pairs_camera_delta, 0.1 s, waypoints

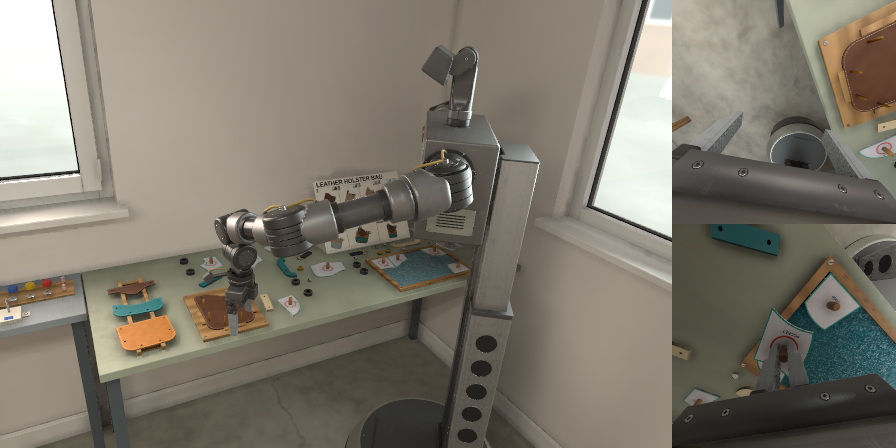R 465 67 2081, -5 91 41, -15 40 -91, 11. L -264 265 1433, -5 91 41, 17 -39 90, 110. Base. Camera 970, 5 -91 -41

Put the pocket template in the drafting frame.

R: position x=-15 y=+49 z=-7 rotation rx=-0.9 ry=+16.3 rz=+7.2 grip=-11 | base forward=+0 left=+0 turn_left=+0.0
